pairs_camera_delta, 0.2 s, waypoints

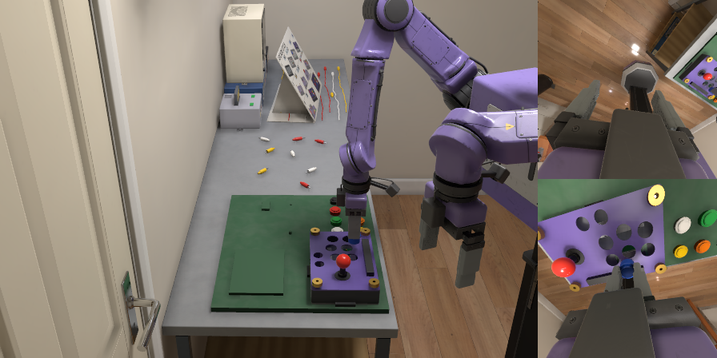R 213 128 1524, 3 86 50, 10 -50 86, 23. L 281 128 965, 2 87 49, -32 -46 83, 94. Base. Camera 982, -2 -87 -49

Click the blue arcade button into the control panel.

R: position x=-3 y=+30 z=-19 rotation rx=-0.7 ry=+0.1 rz=+0.1 grip=-23 | L: position x=+0 y=+0 z=+0 | base forward=+0 left=+0 turn_left=+0.0
